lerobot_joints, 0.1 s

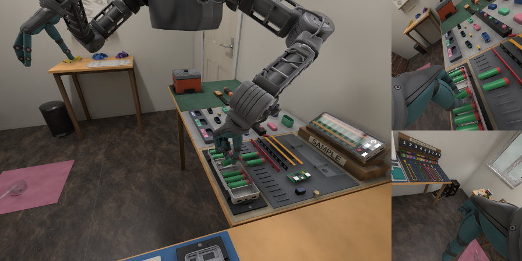R joints 49 18 -50 111 21 -104 54, 529 -36 313, 0 0 -100, 100 0 0, 96, tips 15 -12 123, 21 106 124, 4 106 125, -13 107 122. L joints -37 58 17 103 82 -82 -111, 268 490 54, 7 21 -97, 30 93 22, 5, tips 15 -33 124, 16 -60 125, 7 -45 63, -10 -43 55. Torso joints 457. Base. Camera 658 715 431, -61 -58 -53, -69 73 0
{"right_j1.pos": 49.0, "right_j2.pos": 18.1, "right_j3.pos": -49.7, "right_j4.pos": 111.3, "right_j5.pos": 21.5, "right_j6.pos": -104.4, "right_j7.pos": 54.3, "right_grip.pos": 100, "right_thumb_x.pos": 14.9, "right_thumb_y.pos": -12.0, "right_thumb_z.pos": 123.1, "right_index_x.pos": 21.1, "right_index_y.pos": 105.6, "right_index_z.pos": 124.2, "right_middle_x.pos": 3.9, "right_middle_y.pos": 106.3, "right_middle_z.pos": 125.3, "right_ring_x.pos": -12.5, "right_ring_y.pos": 106.7, "right_ring_z.pos": 121.6, "left_j1.pos": -37.2, "left_j2.pos": 58.0, "left_j3.pos": 17.4, "left_j4.pos": 103.2, "left_j5.pos": 82.5, "left_j6.pos": -81.8, "left_j7.pos": -110.7, "left_grip.pos": 5, "left_thumb_x.pos": 14.9, "left_thumb_y.pos": -33.1, "left_thumb_z.pos": 124.0, "left_index_x.pos": 15.5, "left_index_y.pos": -60.4, "left_index_z.pos": 125.0, "left_middle_x.pos": 6.9, "left_middle_y.pos": -45.2, "left_middle_z.pos": 63.2, "left_ring_x.pos": -9.9, "left_ring_y.pos": -42.8, "left_ring_z.pos": 55.5, "t1.pos": 456.7, "forward.pos": 0.0, "left.pos": 0.0, "turn_left.pos": 0.0}

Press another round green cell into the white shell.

{"right_j1.pos": 49.0, "right_j2.pos": 18.1, "right_j3.pos": -49.6, "right_j4.pos": 111.3, "right_j5.pos": 21.5, "right_j6.pos": -104.4, "right_j7.pos": 54.3, "right_grip.pos": 100, "right_thumb_x.pos": 14.9, "right_thumb_y.pos": -12.0, "right_thumb_z.pos": 123.1, "right_index_x.pos": 21.1, "right_index_y.pos": 105.6, "right_index_z.pos": 124.2, "right_middle_x.pos": 3.9, "right_middle_y.pos": 106.3, "right_middle_z.pos": 125.3, "right_ring_x.pos": -12.6, "right_ring_y.pos": 106.7, "right_ring_z.pos": 121.6, "left_j1.pos": -33.9, "left_j2.pos": 61.0, "left_j3.pos": 12.1, "left_j4.pos": 102.2, "left_j5.pos": 81.6, "left_j6.pos": -82.9, "left_j7.pos": -118.9, "left_grip.pos": 0, "left_thumb_x.pos": 15.8, "left_thumb_y.pos": -43.0, "left_thumb_z.pos": 121.2, "left_index_x.pos": 17.4, "left_index_y.pos": -51.5, "left_index_z.pos": 122.3, "left_middle_x.pos": 6.8, "left_middle_y.pos": -44.8, "left_middle_z.pos": 63.2, "left_ring_x.pos": -9.8, "left_ring_y.pos": -42.4, "left_ring_z.pos": 55.8, "t1.pos": 456.8, "forward.pos": -0.1, "left.pos": -0.1, "turn_left.pos": 0.0}
